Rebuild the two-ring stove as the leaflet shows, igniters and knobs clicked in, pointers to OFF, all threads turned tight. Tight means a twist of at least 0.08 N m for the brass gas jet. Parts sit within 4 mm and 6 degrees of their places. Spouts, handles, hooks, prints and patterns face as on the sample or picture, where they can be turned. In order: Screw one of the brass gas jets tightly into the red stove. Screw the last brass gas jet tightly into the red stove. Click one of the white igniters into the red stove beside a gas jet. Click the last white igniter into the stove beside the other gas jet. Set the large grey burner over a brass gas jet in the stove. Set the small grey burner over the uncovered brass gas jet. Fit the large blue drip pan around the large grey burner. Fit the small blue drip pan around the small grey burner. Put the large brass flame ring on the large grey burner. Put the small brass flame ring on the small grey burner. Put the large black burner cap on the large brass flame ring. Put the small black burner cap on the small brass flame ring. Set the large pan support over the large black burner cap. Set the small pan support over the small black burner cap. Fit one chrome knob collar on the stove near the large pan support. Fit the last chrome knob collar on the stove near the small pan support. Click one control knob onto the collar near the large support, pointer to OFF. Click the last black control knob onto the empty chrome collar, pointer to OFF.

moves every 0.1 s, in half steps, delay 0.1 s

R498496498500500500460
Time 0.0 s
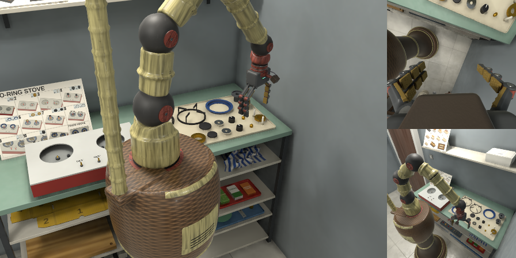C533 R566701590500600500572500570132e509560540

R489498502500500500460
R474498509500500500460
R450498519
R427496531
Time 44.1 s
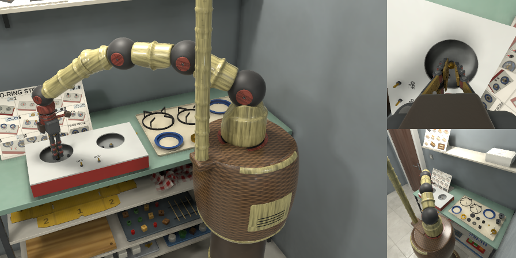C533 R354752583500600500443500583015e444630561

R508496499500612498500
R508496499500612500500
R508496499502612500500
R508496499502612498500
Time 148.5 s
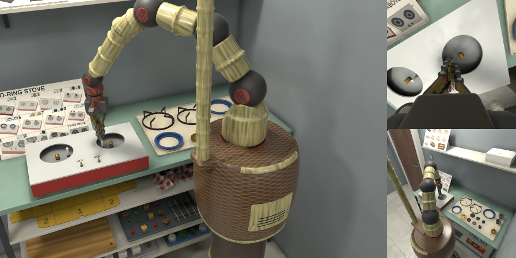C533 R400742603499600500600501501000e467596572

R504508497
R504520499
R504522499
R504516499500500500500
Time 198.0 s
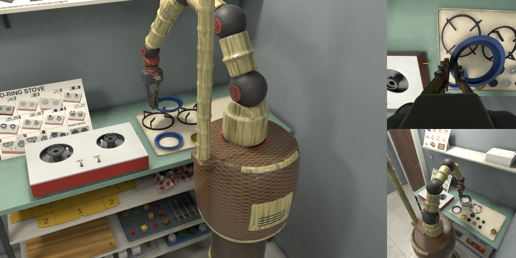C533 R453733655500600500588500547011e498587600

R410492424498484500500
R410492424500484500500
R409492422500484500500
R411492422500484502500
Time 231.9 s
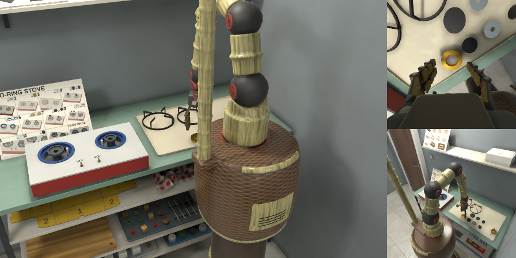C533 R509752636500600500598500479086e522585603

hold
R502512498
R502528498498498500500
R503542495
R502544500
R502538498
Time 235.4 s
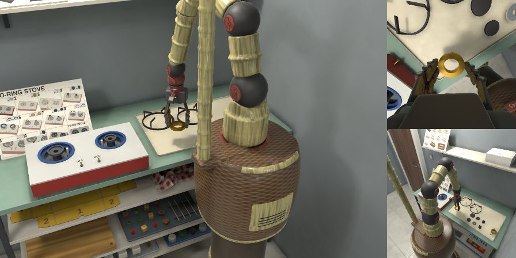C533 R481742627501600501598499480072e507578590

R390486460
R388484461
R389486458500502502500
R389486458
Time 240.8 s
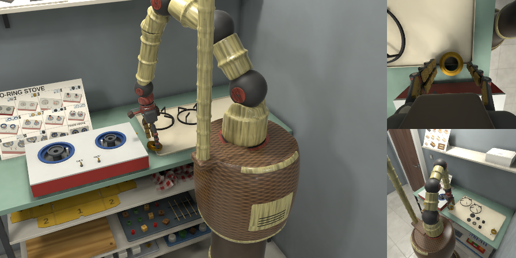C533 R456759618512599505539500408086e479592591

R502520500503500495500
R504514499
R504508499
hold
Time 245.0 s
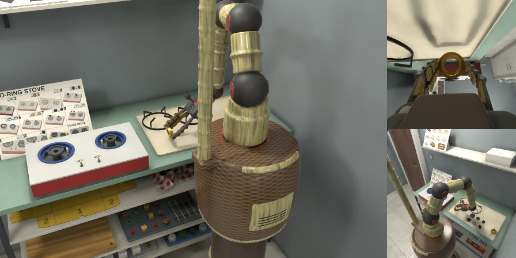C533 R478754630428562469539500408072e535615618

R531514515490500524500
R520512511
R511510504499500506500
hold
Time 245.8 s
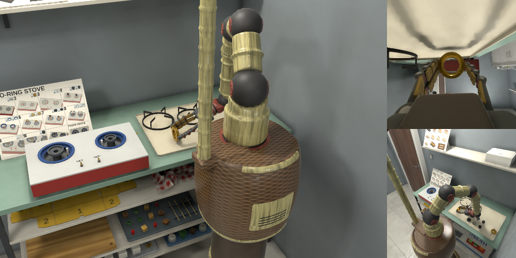C533 R485759634417543465539500408072e543629625

hold
hold
R499496496
R497496496
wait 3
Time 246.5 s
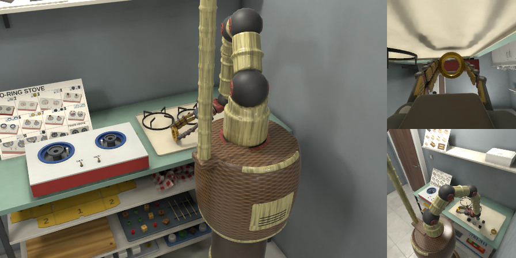C533 R484759634417544465539500408072e543629625

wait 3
R502498498
R502502498
R502504498498502500500
R500504498
R500502498
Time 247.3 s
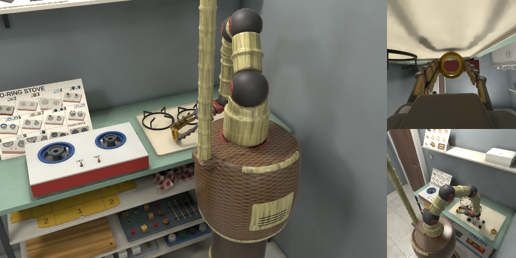C533 R484760634417543465538500408072e543630625

R500502498
hold
R502500498
R500496498
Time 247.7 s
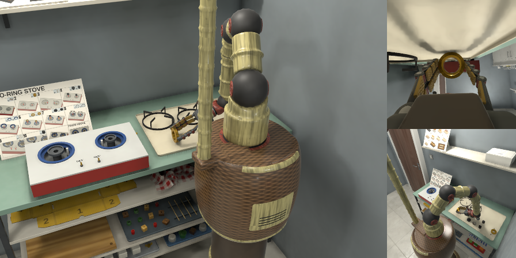C533 R484761634417543465538499407072e543631626

hold
hold
hold
R502496498
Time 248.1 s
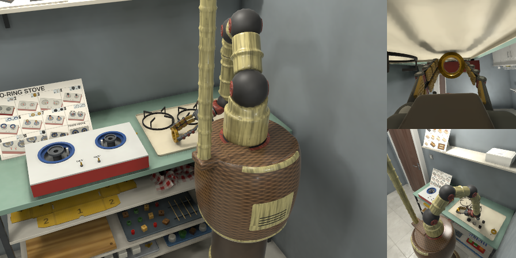C533 R484761634417543465538499407072e543631625

hold
R502498498500500500528
hold
hold
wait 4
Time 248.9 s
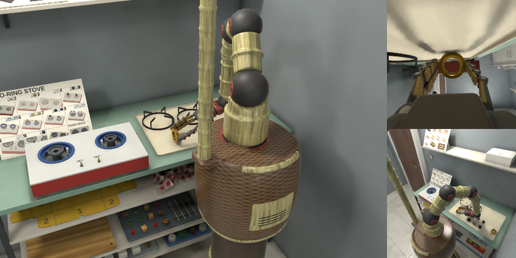C533 R484761634417543465538499407077e543631626

hold
hold
hold
hold
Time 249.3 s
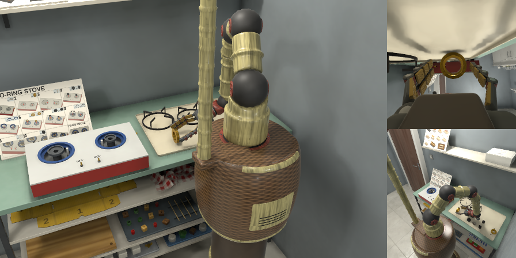C533 R484761634417543465538499407100e543631626

hold
R499496496505498495500
R499496494510498486500
R497494492512498478500
R496494490513500469500
R497494492514500465500
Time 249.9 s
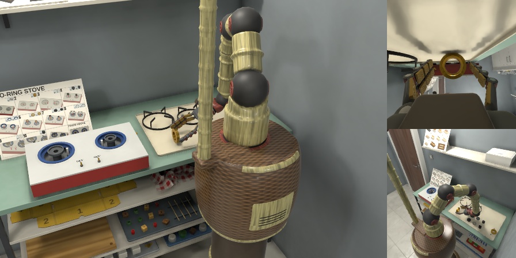C533 R484761633421552467539501408100e541626623

R497494492516500465500
R497494494516500465500
R497494496516500465500
R497494496514500463500
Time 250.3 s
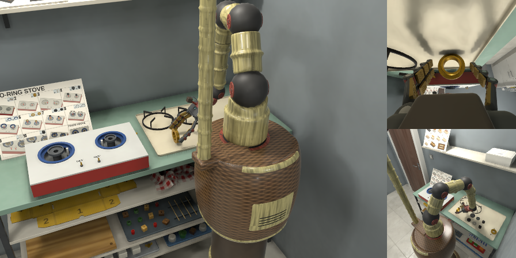C533 R483760632436572474538501408100e534612616

R499496496514498463500
R499496496514498465500
R498494498516500465500
R497494496516500465500
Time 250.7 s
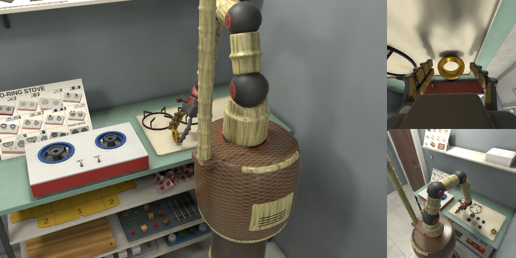C533 R483760632456588482539500408100e524601609

R497494496516500465500
R499498496514498465500
R500498498514500465500
R500498498511500470500
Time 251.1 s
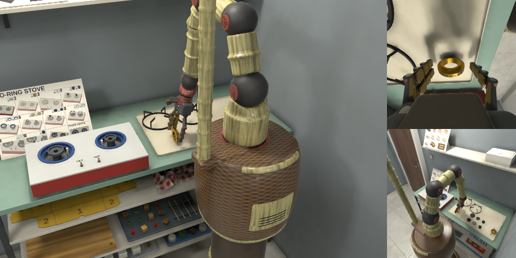C533 R482759632479597492538501408100e512593605

R500498498508500478500
R503498495507498481500
R503496495507500483500
R501498496509500480500
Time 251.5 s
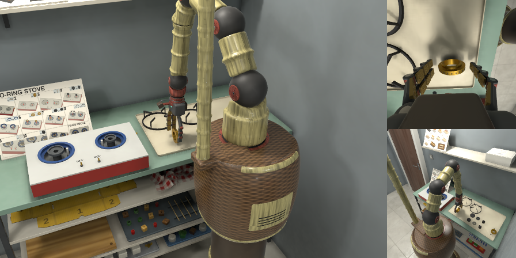C533 R481759632496600499539500408100e500589608

R499498496510500478500
R502498498512500476500
R500496500513500471500
R502498500515500467500
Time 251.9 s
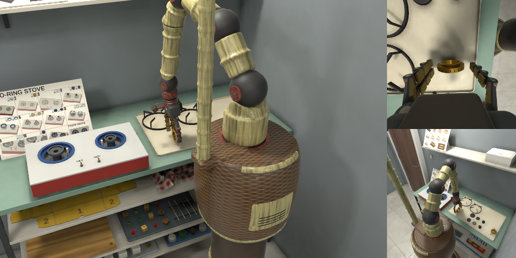C533 R481759631510599505539500408100e492590604

R500498500516500465500
R500498500516500465500
R500498498516500465500
R501500496514500465500
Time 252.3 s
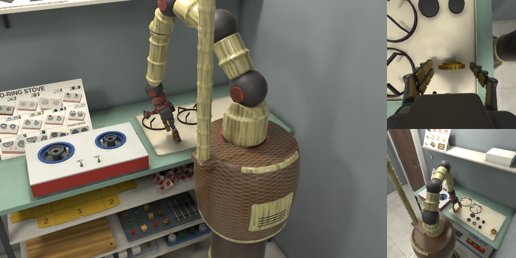C533 R480759631533593515539501408101e483596596

R500498498513500471500
R500498498510500478500
hold
hold
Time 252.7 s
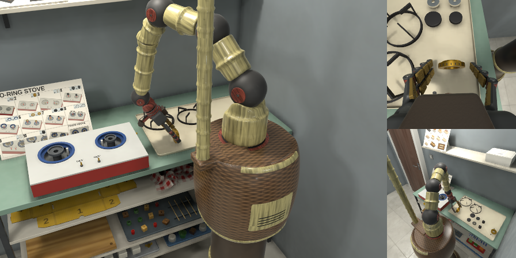C533 R479760631551583522539501408101e473604592

R504496499500500500500
R504496499
hold
R502496500500500500460
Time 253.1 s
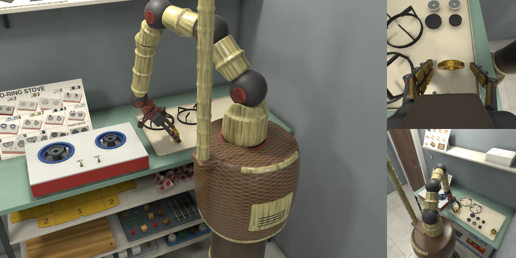C533 R480760631553582523539500408100e472605592

hold
hold
hold
hold
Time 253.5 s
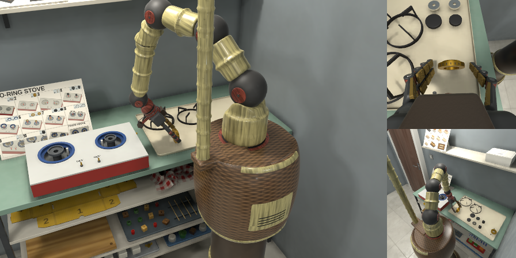C533 R479760631553582523539500408096e472605592

hold
hold
hold
R504498497
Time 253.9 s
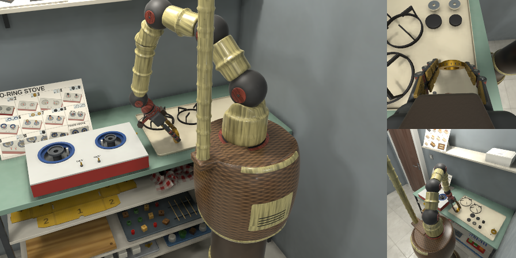C533 R479760631553582523539500408073e472605592

hold
hold
hold
hold
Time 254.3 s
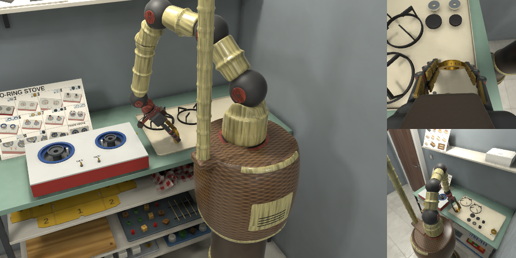C533 R479760631553582523539501408072e472605592

hold
R504480497
R504458497498500500500
R500426500497500505500
R498408498495502509500
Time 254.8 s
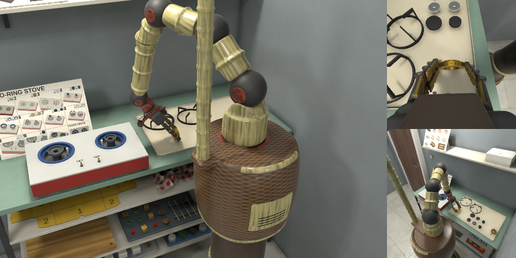C533 R479756631552582523539500408072e474602591

R481402493495502515500
R461408484491500520500
R437426476488500524500
R422446469485500529500
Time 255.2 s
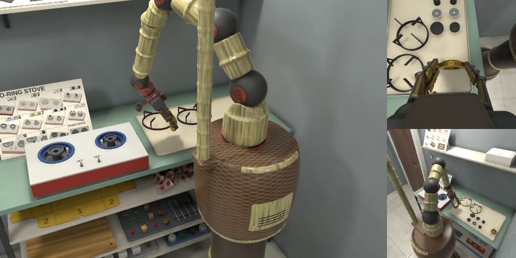C533 R476739629544588519539501408072e483585586

R413468466485502533500
R411480465486502535500
R409488465486500535500
R406492463484500535500
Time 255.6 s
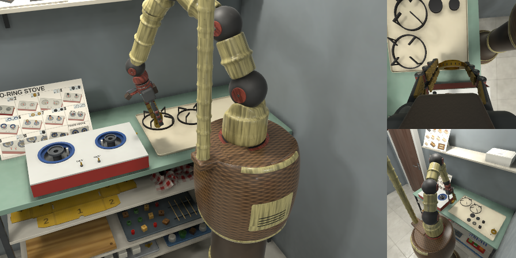C533 R459732623525596511538500408072e487576581

R406496463484500535500
R406496463484500537500
R408496463486500537500
R408496463486500535500
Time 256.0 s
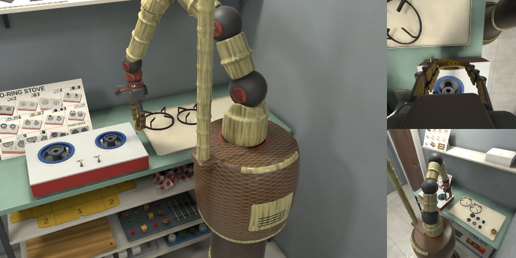C533 R440732616502600500539500408072e487575580

R408496463484500535500
R406496463484500537500
R407496465484502537500
R407496465486502537500
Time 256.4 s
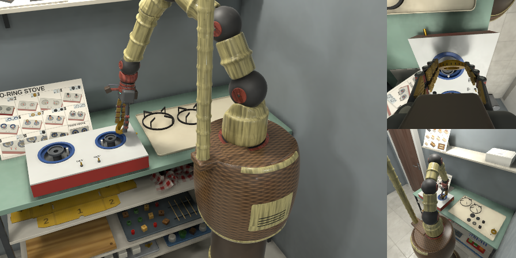C533 R421732608479597491539500408072e485578580

R408496463486500537500
R408498463486500537500
R408498461484500535500
R406498463484500535500
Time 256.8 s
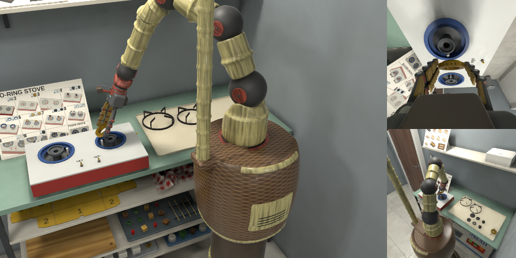C533 R403732602457588482539500408072e483585579

R406496463484500537500
R406498463486502537500
R408498461487502533500e462568501
R408498461489502528500
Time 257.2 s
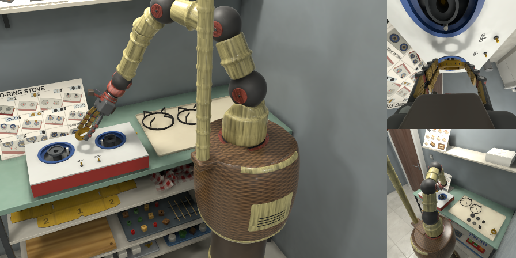C533 R384733595438574473539500408072e479597579

R408500463490500524500
R413502464493500517500
R430506470496500511500
R449508476
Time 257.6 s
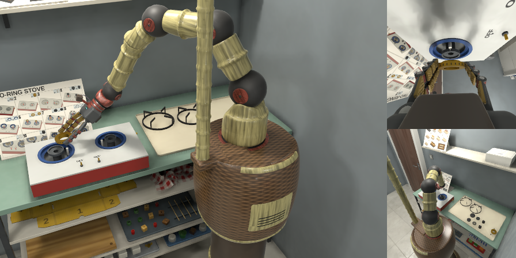C533 R365734588427561469539500408072e471608577

R473508486
R489502494
R499500496
hold
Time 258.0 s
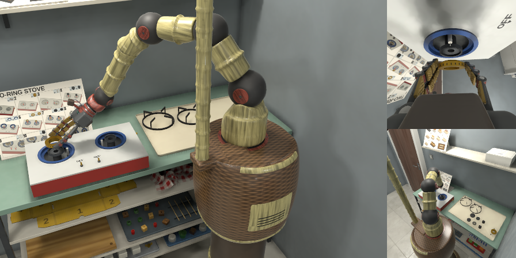C533 R357737585426560469539500408072e467613576

R504496497
hold
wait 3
R506494499
hold
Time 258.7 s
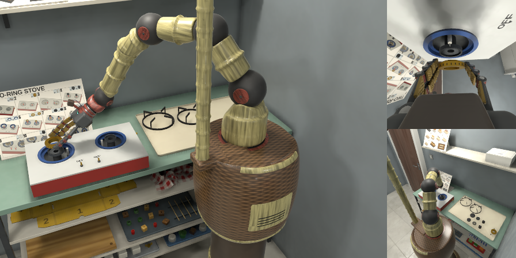C533 R357737584426559469539500408072e467613576

hold
R504494499
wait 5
R502506500499502504500
R500518498
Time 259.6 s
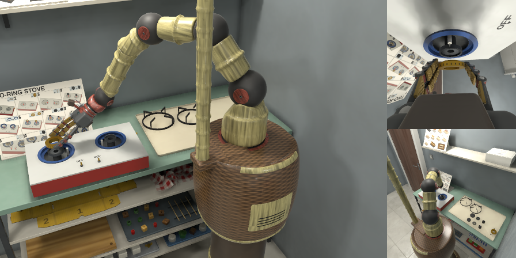C533 R357737585426559469539500408072e467613576

R500528498499500504500
R500522498
R504514499
R504504499500502502500
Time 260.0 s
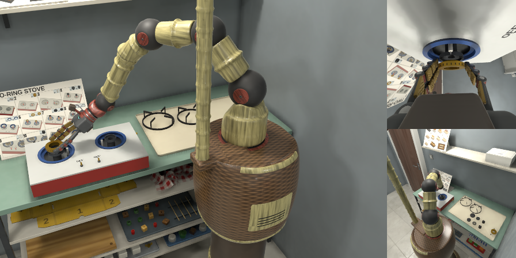C533 R357743585425557468539500408072e466619577

R504498499
hold
hold
R502494500
hold
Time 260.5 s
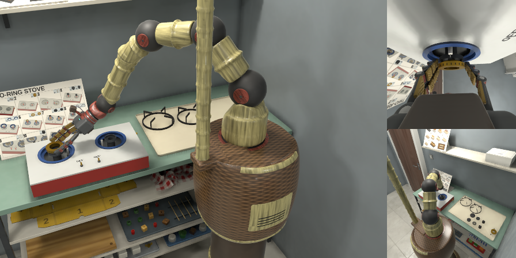C533 R357744585424557469538500407072e466620577

R504496499
R504498497
R504502497
R504502497
R504504499
